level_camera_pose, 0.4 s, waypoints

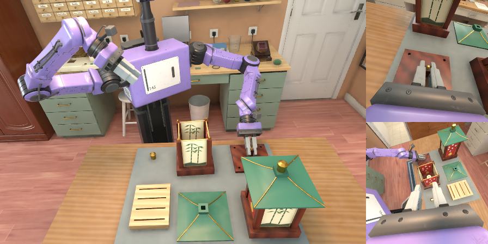R -182 325 677, 70 71 -8, -12 0 -99, 29. L 239 680 652, -1 57 -82, -100 0 2, 14. Base. Camera 733, -4 61 79, 100 7 0
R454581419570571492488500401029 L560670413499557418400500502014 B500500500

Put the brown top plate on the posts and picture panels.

L560661413499557418400500502000
